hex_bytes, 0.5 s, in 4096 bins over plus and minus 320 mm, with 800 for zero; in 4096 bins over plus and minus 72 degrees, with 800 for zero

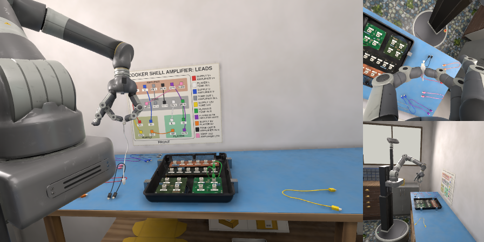R -238 131 770, -1 96 -29, -95 -10 -29, 4, tips 0 -16 158, 30 94 176, 0 12 160, -30 108 171. Base. Camera 437, -2 19 98, 100 8 0

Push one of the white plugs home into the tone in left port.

8177FD7D67F57EA825FFF8007E08138007FC80180082D8208007DA812800800800
